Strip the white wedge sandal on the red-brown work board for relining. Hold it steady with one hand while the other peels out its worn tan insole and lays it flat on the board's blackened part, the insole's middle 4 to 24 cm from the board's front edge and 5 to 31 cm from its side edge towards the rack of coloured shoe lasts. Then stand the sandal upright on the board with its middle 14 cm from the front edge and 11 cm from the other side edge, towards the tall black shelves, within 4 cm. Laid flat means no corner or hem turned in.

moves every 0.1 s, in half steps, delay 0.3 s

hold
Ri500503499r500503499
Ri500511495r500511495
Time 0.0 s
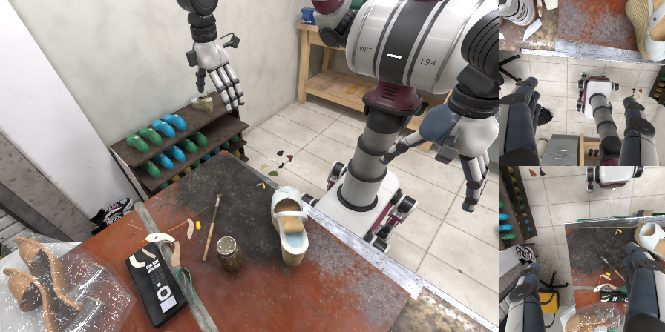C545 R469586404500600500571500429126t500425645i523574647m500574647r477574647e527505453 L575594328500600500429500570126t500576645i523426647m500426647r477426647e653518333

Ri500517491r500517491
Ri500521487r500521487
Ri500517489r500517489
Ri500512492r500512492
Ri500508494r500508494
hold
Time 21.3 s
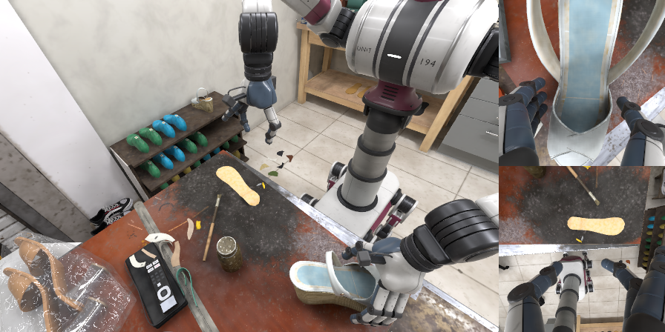C545 R496600378493600493429500571060t500461645i523603629m500538646r477602629e506522459 L544639296455589499500501600109t500565645i523437647m500438647r477437647e644563313

L540422511
L543420516
L541420523
L541424527
L535436523
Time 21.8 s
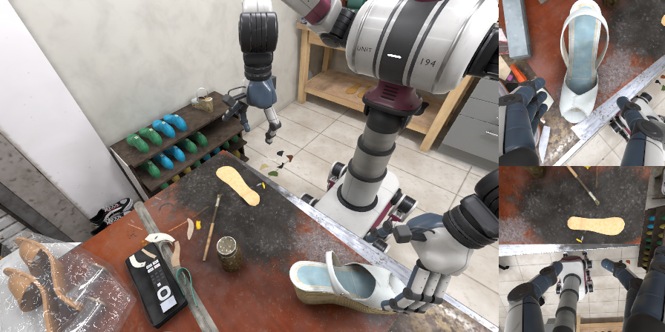C545 R496600378493600493429500571060t500461645i523603629m500538646r477602629e506522459 L555618297454589499500500600109t500565645i523437647m500438647r477437647e660553315

L525454517
L512474510
L504490504
hold
L500500500
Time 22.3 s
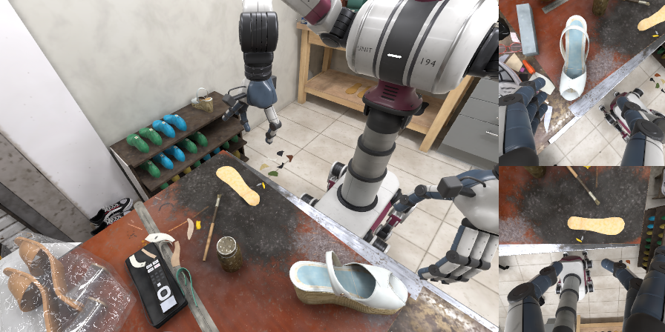C545 R496600378493600493429500571060t500461645i523603629m500538646r477602629e506522459 L564603302454589499500500600109t500565645i523437647m500438647r477437647e669549317

hold
hold
hold
hold
hold
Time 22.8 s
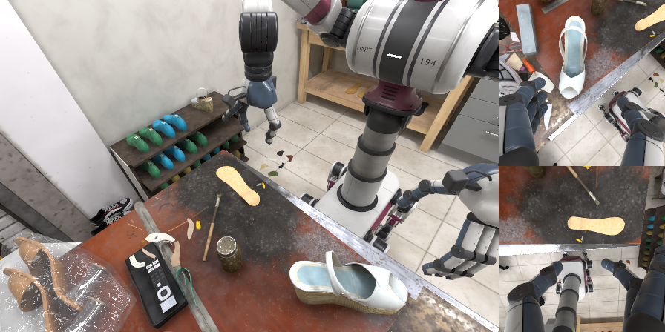C545 R496600378493600493429500571060t500461645i523603629m500538646r477602629e506522459 L565601303455589500500500600109t500565645i523437647m500438647r477437647e669548317

hold
hold
hold
hold
hold
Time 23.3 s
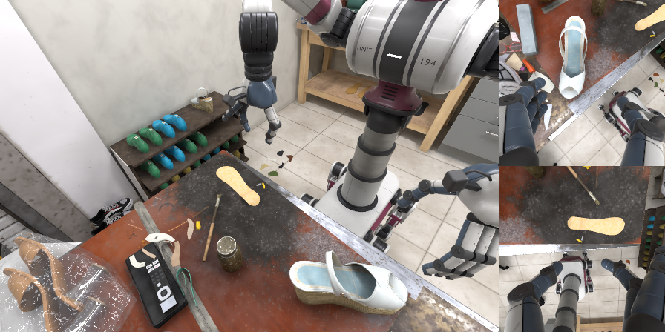C545 R496600378493600493429500571060t500461645i523603629m500538646r477602629e506522459 L564601303455589500500500600109t500565645i523437647m500438647r477437647e669548317

done
